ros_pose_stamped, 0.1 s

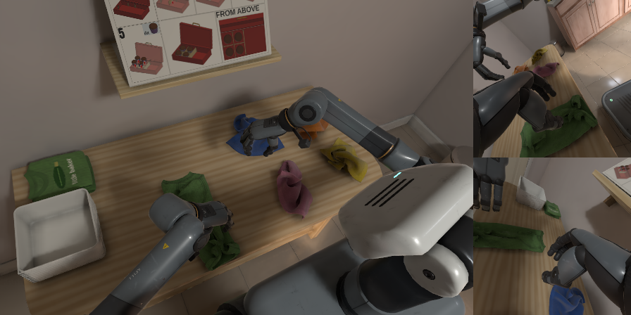R 506 -153 1003, 0 1 -100, 57 82 1, 35, tips 17 21 123, 26 72 125, 6 72 125, -15 72 121. L 351 60 943, 1 0 -100, -11 99 0, 46, tips 16 -16 123, 26 -78 125, 6 -78 124, -15 -78 121. Base. Camera 63 228 1757, 48 -33 -81, -45 -89 10
right_pose: {position: {x: 0.5060, y: -0.1535, z: 1.0027}, orientation: {x: -0.298, y: -0.954, z: -0.007, w: 0.004}}
right_gripper: {position: 0.0347}
right_thumb: {thumb_x: 0.0166, thumb_y: 0.0212, thumb_z: 0.1234}
right_index: {index_x: 0.0258, index_y: 0.0724, index_z: 0.1249}
right_middle: {middle_x: 0.0056, middle_y: 0.0725, middle_z: 0.1247}
right_ring: {ring_x: -0.0148, ring_y: 0.0722, ring_z: 0.1208}
left_pose: {position: {x: 0.3511, y: 0.0604, z: 0.9431}, orientation: {x: -0.053, y: 0.999, z: -0.002, w: 0.003}}
left_gripper: {position: 0.0455}
left_thumb: {thumb_x: 0.0164, thumb_y: -0.0160, thumb_z: 0.1233}
left_index: {index_x: 0.0264, index_y: -0.0779, index_z: 0.1247}
left_middle: {middle_x: 0.0056, middle_y: -0.0782, middle_z: 0.1243}
left_ring: {ring_x: -0.0154, ring_y: -0.0784, ring_z: 0.1211}
base: {forward: 0.0000, left: 0.0000, turn_left: 0.000}

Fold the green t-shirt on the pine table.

right_pose: {position: {x: 0.5055, y: -0.1535, z: 1.0032}, orientation: {x: -0.298, y: -0.954, z: -0.006, w: 0.004}}
right_thumb: {thumb_x: 0.0166, thumb_y: 0.0209, thumb_z: 0.1234}
right_index: {index_x: 0.0254, index_y: 0.0718, index_z: 0.1248}
right_middle: {middle_x: 0.0056, middle_y: 0.0728, middle_z: 0.1247}
right_ring: {ring_x: -0.0144, ring_y: 0.0723, ring_z: 0.1208}
left_pose: {position: {x: 0.3507, y: 0.0602, z: 0.9429}, orientation: {x: -0.060, y: 0.998, z: -0.002, w: 0.003}}
left_gripper: {position: 0.0454}
left_thumb: {thumb_x: 0.0165, thumb_y: -0.0158, thumb_z: 0.1234}
left_index: {index_x: 0.0260, index_y: -0.0781, index_z: 0.1247}
left_ring: {ring_x: -0.0150, ring_y: -0.0786, ring_z: 0.1211}
base: {forward: -0.0001, left: 0.0000, turn_left: 0.000}
